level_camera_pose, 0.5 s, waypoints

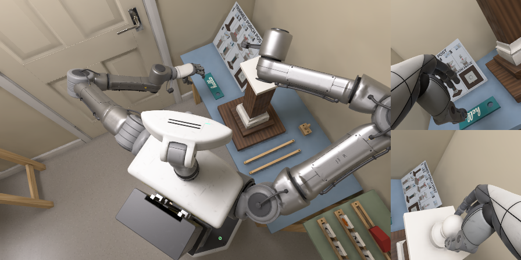R 209 788 577, 0 100 -1, 42 1 91, 30, tips 13 18 134, 16 81 136, 7 47 72, -10 45 63. L -81 1138 726, 34 93 15, -85 37 -38, 54, tips 13 -16 134, 25 -86 135, 6 -86 135, -11 -86 131. Base. Camera 1997, -7 93 36, 100 8 0
R552697394500600499542501591030t500500500i500500500m500500500r500500500 L480784431534593515415537462054t500500500i500500500m500500500r500500500 B500500500

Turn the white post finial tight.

R552697394502600499447501585034t500497500i500502500r500500499 Lm500501500
